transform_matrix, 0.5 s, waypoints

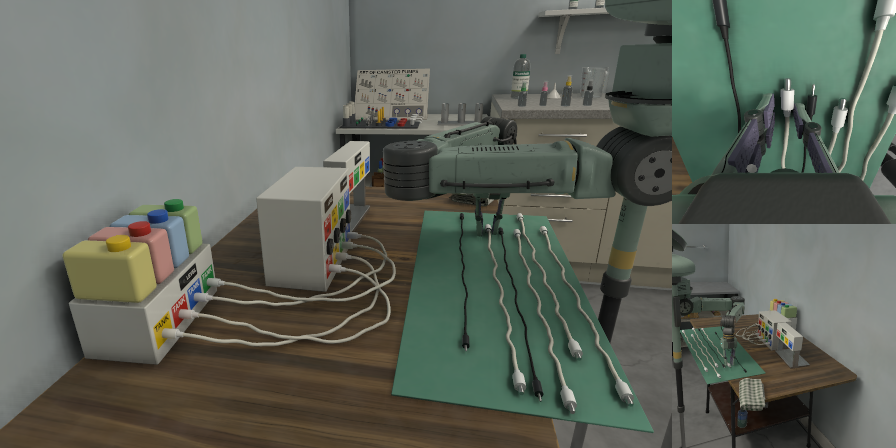R 292 -380 775, -4 -10 -99, -94 33 0, 25. Base. Camera 775 649 1229, -8 -92 -37, -99 11 -4
matrix: -0.326 -0.944 -0.038 0.292 -0.940 0.329 -0.096 -0.380 0.103 0.004 -0.995 0.775; gripper: 0.025
base: 0.000 0.000 0.000

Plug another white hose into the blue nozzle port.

matrix: -0.326 -0.945 -0.038 0.292 -0.940 0.328 -0.096 -0.380 0.103 0.005 -0.995 0.775; gripper: 0.000
